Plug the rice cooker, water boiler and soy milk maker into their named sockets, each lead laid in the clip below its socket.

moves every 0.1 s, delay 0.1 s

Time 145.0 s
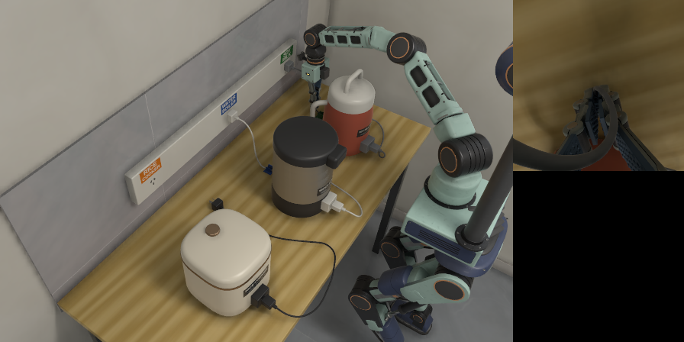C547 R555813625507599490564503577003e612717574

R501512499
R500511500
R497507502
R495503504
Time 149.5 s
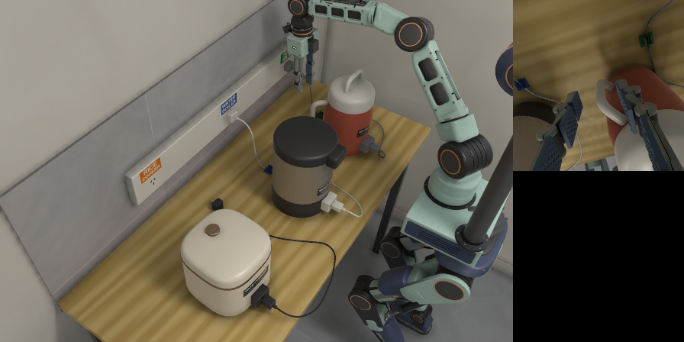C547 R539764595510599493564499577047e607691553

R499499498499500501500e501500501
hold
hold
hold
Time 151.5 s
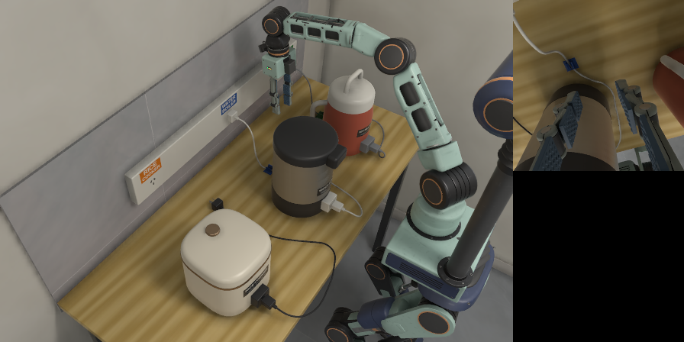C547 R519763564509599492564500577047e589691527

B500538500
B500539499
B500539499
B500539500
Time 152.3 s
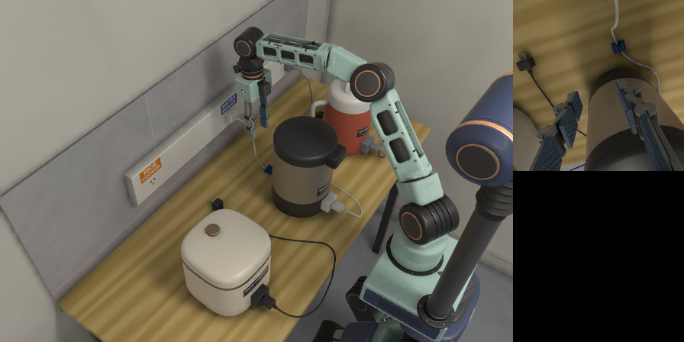C547 R500763537509599492564500577047e570691499

B500534500
B500532500
B500530500
B500527500
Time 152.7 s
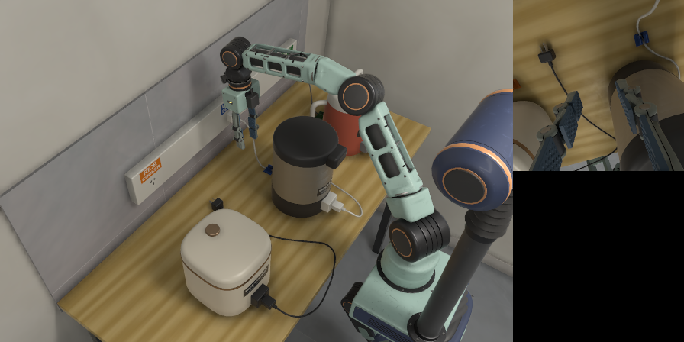C547 R491763525509599492564500577047e561691487

B500525500
B500522500
B500520500
B500517500
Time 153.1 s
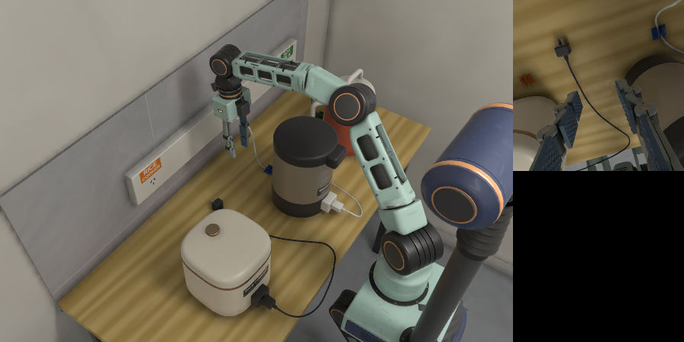C547 R485763516509599492564500577047e555691477

B500513500
B500510500
B500507500
hold
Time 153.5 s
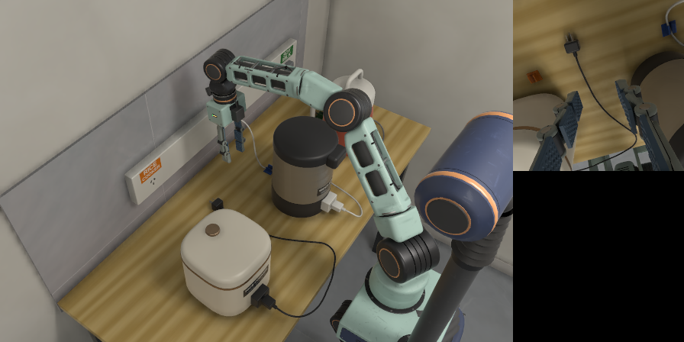C547 R482763512509599492564500577047e551691472

hold
hold
hold
hold
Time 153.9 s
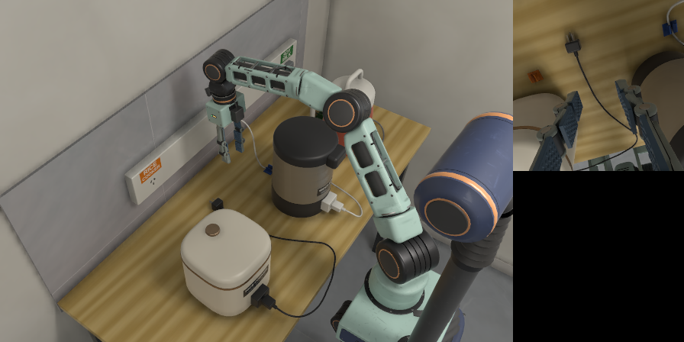C547 R482763512509599492564500577047e551691472

R498509498502500502500
R495520497504500505500
R492530495506500507500
R490536494508500509500
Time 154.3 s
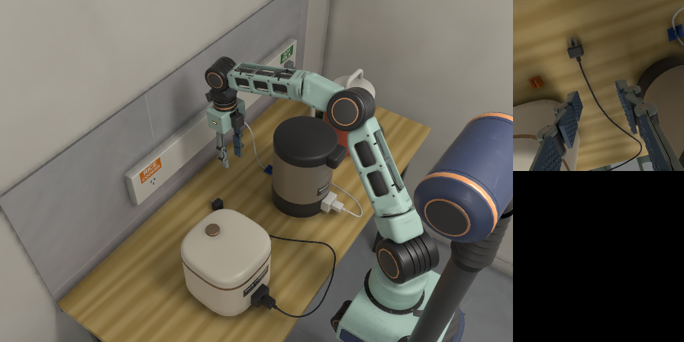C547 R481769511505600496564500577047e553689471

R489539493509499510500
R489540492509499511500
R489541492509500511500
R489542492509500511500e501497497
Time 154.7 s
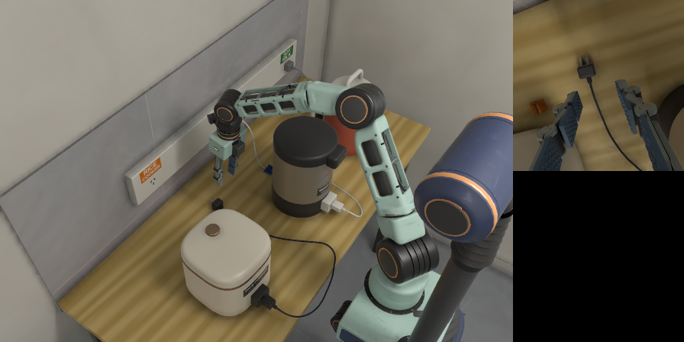C547 R476787507490599508564500577047e557684468

R489538493508500510500
R490534494507500509500
R492525494505499507500
R495517496504499504500
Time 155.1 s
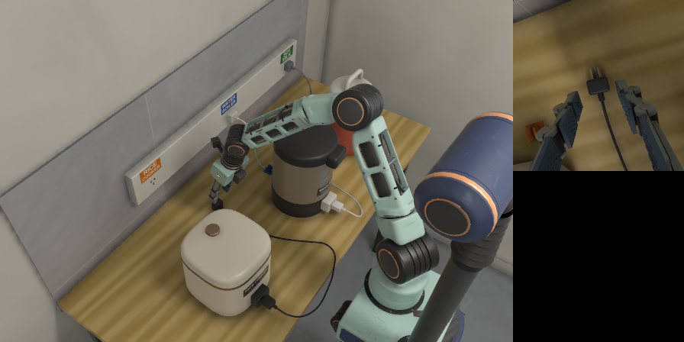C547 R472803504476595519563500577047e555683466

R498508499502500502500
R499503499
hold
hold
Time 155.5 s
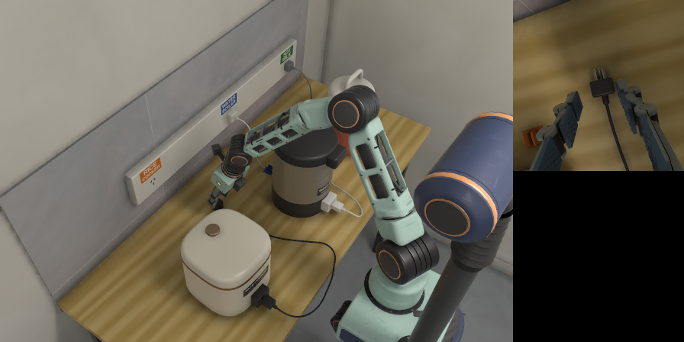C547 R471806503474594522563500577047e553684465

R501509502500502500500
R502517504500503500500
R502520503500503500500
R501518502
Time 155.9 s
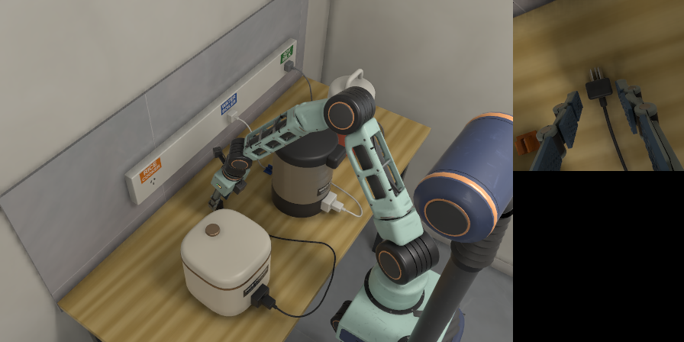C547 R471811504474594522565500576047e551685465

R501516501
R500513500
R500507499
hold
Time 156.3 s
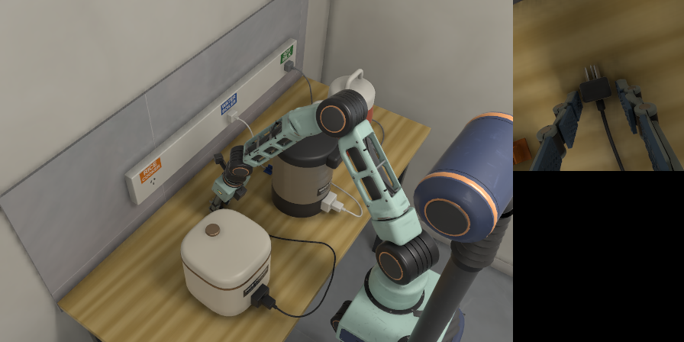C547 R472817504474594522566500575047e547688466

hold
R500500500500500500460
R500500500500500500460
R500500500500500500460
R500500500500500500460
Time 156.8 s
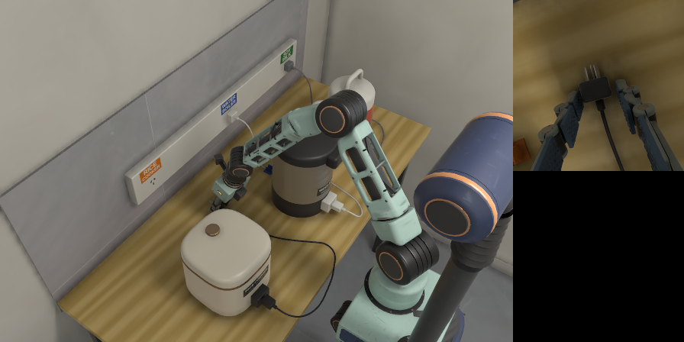C547 R472817504474594523566500575040e547688466

hold
hold
hold
hold
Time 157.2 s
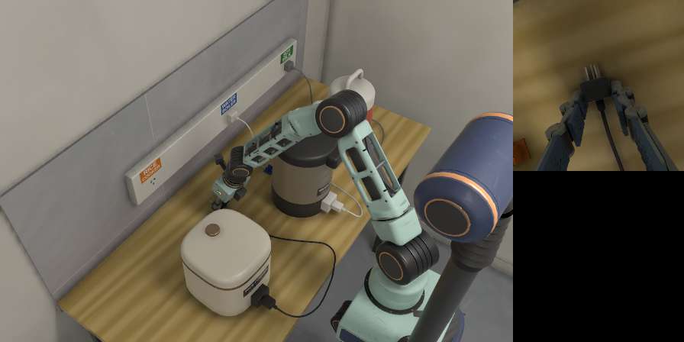C547 R472817504474594523566500575033e547688466

R500499500
R501493499
R502486499
R503480498
